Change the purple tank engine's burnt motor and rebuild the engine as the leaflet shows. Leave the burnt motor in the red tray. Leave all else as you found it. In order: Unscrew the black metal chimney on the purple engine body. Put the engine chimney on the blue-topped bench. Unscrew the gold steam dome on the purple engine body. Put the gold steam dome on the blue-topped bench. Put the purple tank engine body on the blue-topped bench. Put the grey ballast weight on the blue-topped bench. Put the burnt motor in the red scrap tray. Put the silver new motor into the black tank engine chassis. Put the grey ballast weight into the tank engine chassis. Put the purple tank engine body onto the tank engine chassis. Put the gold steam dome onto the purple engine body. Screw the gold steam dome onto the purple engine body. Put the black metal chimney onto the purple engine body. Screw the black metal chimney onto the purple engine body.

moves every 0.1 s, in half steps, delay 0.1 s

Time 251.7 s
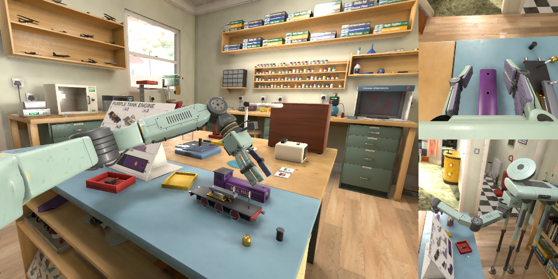C511 R538553394556571457439499421063e427531378

R500500500
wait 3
R500508500
R500516500
R498530500500502500500
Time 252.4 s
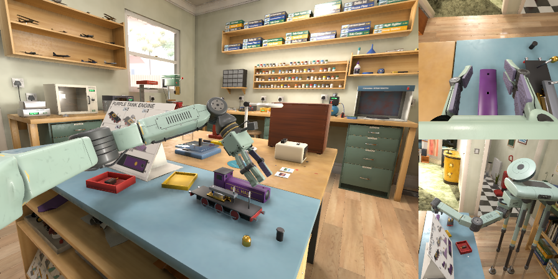C511 R538553394556571457439500421063e427532378

R498540500
R500542500
R500534500
R500524500
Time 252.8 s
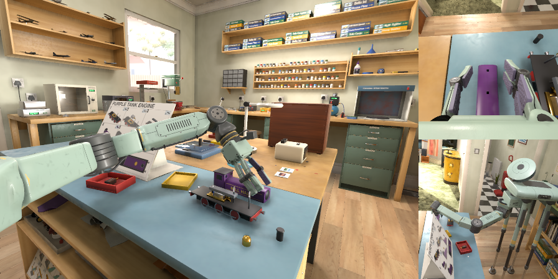C511 R538561394556571456438500421063e426536378

R500516500
hold
hold
R500500500500500500471
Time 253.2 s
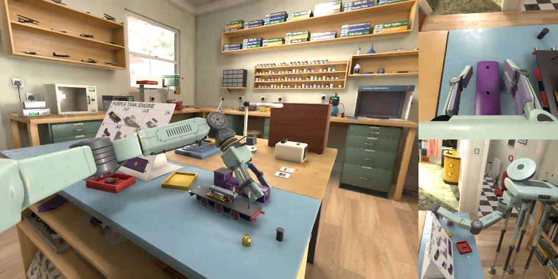C511 R538564394556571456438500421063e426538378

hold
hold
hold
hold
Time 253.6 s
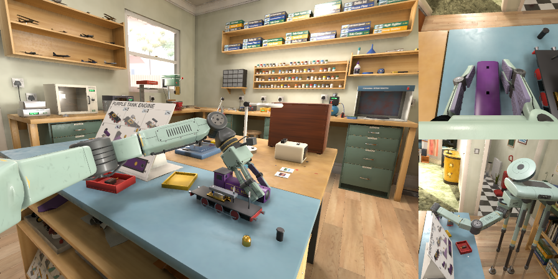C511 R538564394556571456438500421050e426538378

hold
hold
hold
hold
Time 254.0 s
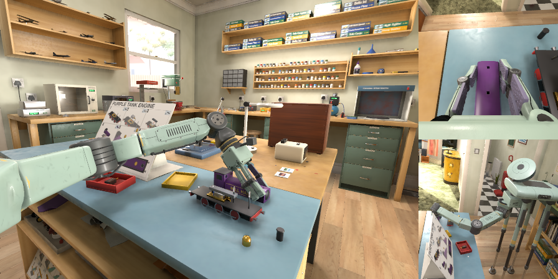C511 R538564394556571456438500421043e426538378

hold
R498488500
R495476495
R488460479
